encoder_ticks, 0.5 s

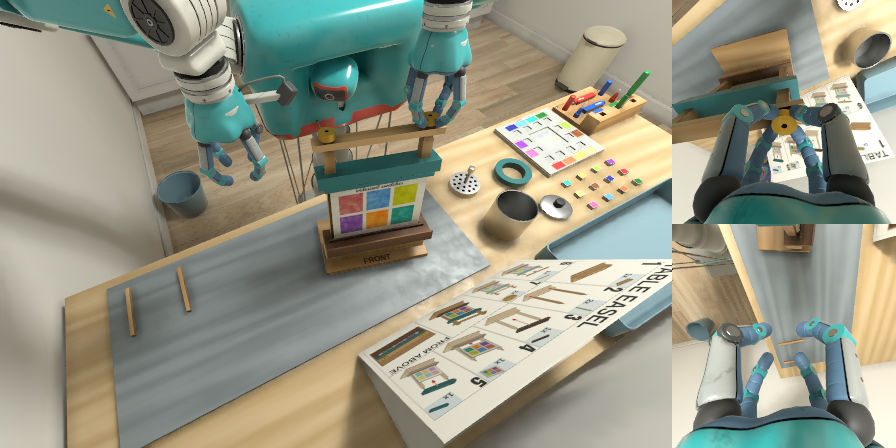R joints 133 78 -106 105 125 -91 101, 407 -291 306, 0 0 -100, 59 -81 0, 40, tips 0 -27 123, 27 0 123, 0 27 123, -27 0 123. L joints 118 36 -70 88 -73 96 -167, 432 16 319, 20 -4 -98, -37 92 -11, 21, tips 0 17 122, 17 0 122, 0 -17 122, -18 0 122. Torso joints 372. Base. Camera 772 -273 646, -52 19 -83, 37 93 -2
3563,2933,837,3246,3475,1015,3193,40,0,-27,123,27,0,123,0,27,123,-27,0,123,3385,2454,1255,3055,1216,3140,147,21,0,17,122,17,0,122,0,-17,122,-18,0,122,372,0,0,2048

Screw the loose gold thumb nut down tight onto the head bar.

3563,2933,837,3246,3475,1015,3193,40,0,-27,123,27,0,123,0,27,123,-27,0,124,3395,2458,1245,3054,1226,3133,299,29,0,22,122,21,0,122,0,-22,123,-23,0,123,372,0,0,2048
